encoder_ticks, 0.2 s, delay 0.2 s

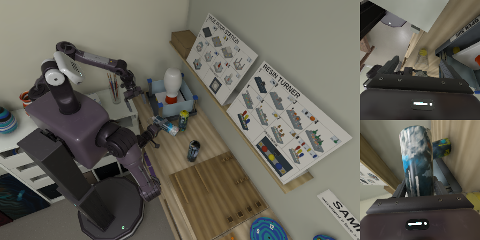R joints -7 32 -56 113 71 -10 -67, 471 -188 138, 98 -20 -5, -1 20 -98, 64. L joints 101 32 -115 93 -48 30 -123, 481 30 162, -18 -47 -86, 97 -22 -8, 110. Torso joints 825. Base. Camera -219 -591 1174, 58 25 -78, 50 -86 9
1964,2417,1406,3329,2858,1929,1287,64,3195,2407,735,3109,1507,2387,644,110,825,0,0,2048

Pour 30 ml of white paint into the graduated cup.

1946,2403,1430,3337,2847,1965,1186,54,3195,2408,735,3110,1507,2387,644,110,825,0,0,2048
